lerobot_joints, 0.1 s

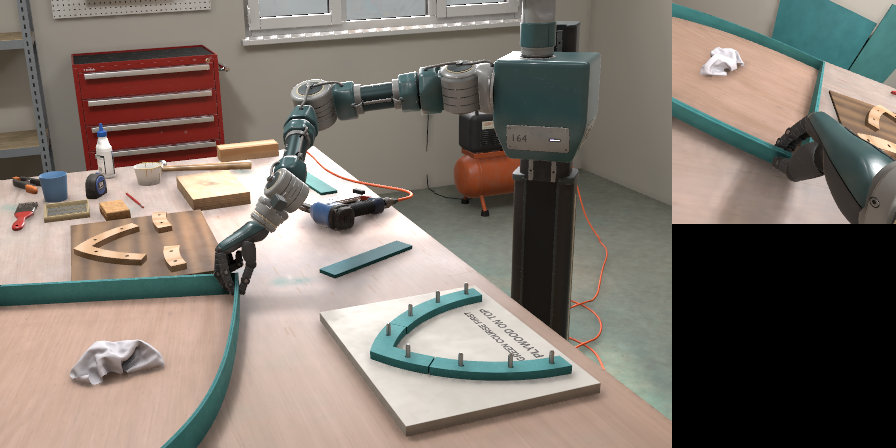R joints 72 74 -94 92 37 -52 108, 582 -471 35, 29 12 -95, 52 -85 6, 1, tips 17 36 125, 25 52 126, 6 53 125, -10 42 56, -22 41 51. Torso joints 644. Base. Camera 1854 389 684, -85 -42 -32, -43 90 -4
{"j1.pos": 72.5, "j2.pos": 73.9, "j3.pos": -94.3, "j4.pos": 91.6, "j5.pos": 37.2, "j6.pos": -52.2, "j7.pos": 107.7, "grip.pos": 2, "thumb_x.pos": 16.6, "thumb_y.pos": 35.9, "thumb_z.pos": 124.7, "index_x.pos": 25.1, "index_y.pos": 52.2, "index_z.pos": 125.7, "middle_x.pos": 6.4, "middle_y.pos": 52.6, "middle_z.pos": 124.6, "ring_x.pos": -10.2, "ring_y.pos": 41.9, "ring_z.pos": 56.0, "little_x.pos": -21.6, "little_y.pos": 41.5, "little_z.pos": 50.8, "t1.pos": 643.9, "forward.pos": 0.0, "left.pos": 0.0, "turn_left.pos": 0.0}

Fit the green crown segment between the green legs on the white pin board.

{"j1.pos": 71.8, "j2.pos": 77.8, "j3.pos": -94.4, "j4.pos": 91.6, "j5.pos": 38.8, "j6.pos": -47.1, "j7.pos": 102.5, "grip.pos": 0, "thumb_x.pos": 16.5, "thumb_y.pos": 63.0, "thumb_z.pos": 112.9, "index_x.pos": 20.8, "index_y.pos": 39.5, "index_z.pos": 120.1, "middle_x.pos": 5.3, "middle_y.pos": 44.0, "middle_z.pos": 120.3, "ring_x.pos": -10.5, "ring_y.pos": 42.1, "ring_z.pos": 55.8, "little_x.pos": -21.1, "little_y.pos": 41.5, "little_z.pos": 50.6, "t1.pos": 643.9, "forward.pos": -0.1, "left.pos": 0.2, "turn_left.pos": 0.0}
